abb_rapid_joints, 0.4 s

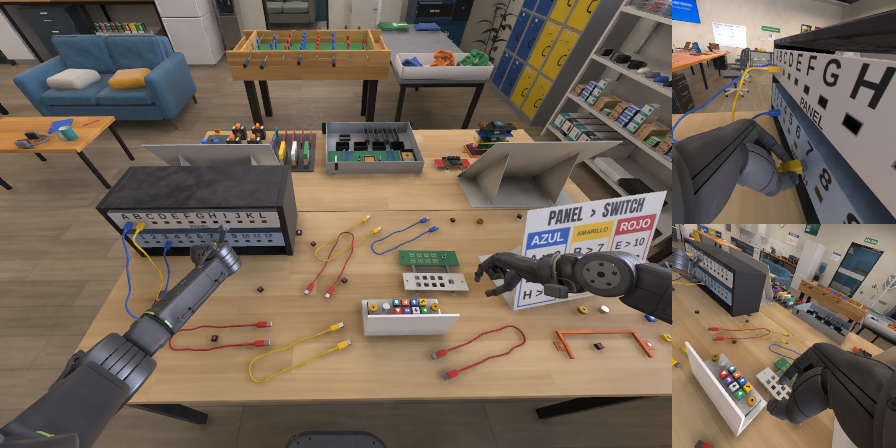R joints 50 90 -77 115 100 -27 -1, 414 -320 230, -11 32 -94, 95 33 0, 12, tips 13 22 105, 13 57 106, 5 36 62, -8 34 56, -18 33 50. L joints 29 28 -39 63 -19 -64 150, 621 381 88, 71 5 -70, 8 -100 0, 4, tips 12 -27 104, 13 -51 106, 5 -37 60, -8 -34 53, -18 -33 48. Torso joints 924. Base. Head 0 48. Camera 132 -1 742, 67 0 -75, 0 -100 0
T_ROB_R: MoveAbsJ [50.0,89.5,-77.3,114.8,100.4,-26.9,-1.2], vmax, fine, tool0;
T_ROB_R: g_MoveTo 11.8;
T_ROB_R: Set_thumb [12.7,22.4,104.6];
T_ROB_R: Set_index [12.6,57.1,105.9];
T_ROB_R: Set_middle [5.5,36.5,62.4];
T_ROB_R: Set_ring [-8.1,33.9,55.6];
T_ROB_R: Set_little [-17.9,33.0,49.9];
T_ROB_L: MoveAbsJ [28.7,28.1,-39.4,63.3,-18.6,-64.1,150.2], vmax, fine, tool0;
T_ROB_L: g_MoveTo 3.6;
T_ROB_L: Set_thumb [12.0,-27.3,104.4];
T_ROB_L: Set_index [13.4,-50.6,105.8];
T_ROB_L: Set_middle [5.5,-36.5,60.0];
T_ROB_L: Set_ring [-8.4,-34.4,53.5];
T_ROB_L: Set_little [-18.1,-33.4,47.9];
Set_torso [923.5];
Set_base [0.0,0.0,0.0];
Set_head [0.0,48.1];

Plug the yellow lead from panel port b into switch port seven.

T_ROB_R: MoveAbsJ [50.0,89.7,-77.3,114.9,100.4,-26.8,-1.2], vmax, fine, tool0;
T_ROB_R: g_MoveTo 12.1;
T_ROB_R: Set_thumb [12.9,22.3,104.7];
T_ROB_R: Set_index [12.7,57.2,105.8];
T_ROB_R: Set_middle [5.4,36.7,61.8];
T_ROB_R: Set_ring [-8.1,33.9,55.7];
T_ROB_R: Set_little [-17.5,33.4,49.2];
T_ROB_L: MoveAbsJ [23.4,32.4,-39.6,69.6,-21.4,-59.4,153.7], vmax, fine, tool0;
T_ROB_L: g_MoveTo 0.0;
T_ROB_L: Set_thumb [12.0,-29.9,103.7];
T_ROB_L: Set_index [14.0,-45.7,104.4];
T_ROB_L: Set_middle [5.5,-36.6,59.5];
T_ROB_L: Set_ring [-8.5,-34.4,53.7];
T_ROB_L: Set_little [-18.1,-33.4,48.9];
